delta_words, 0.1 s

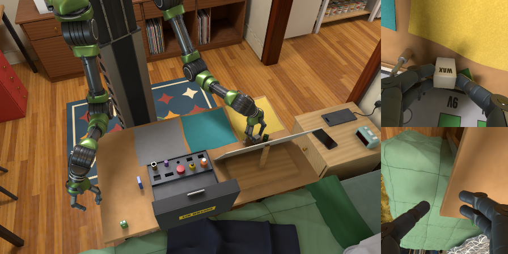R -461 1113 506, 17 95 -26, 83 0 56, 41, tips 0 -30 146, 12 29 147, -12 29 147. L 287 1152 873, 15 96 -24, 85 0 53, 27, tips 0 22 145, 12 -21 147, -12 -22 146. Base. Camera 1198, -3 77 63, 100 4 0

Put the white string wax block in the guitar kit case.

R right 0 open 1t500500500i500500500m500500500 L up 13 away 1 close 15t500494498i500507498m500506498
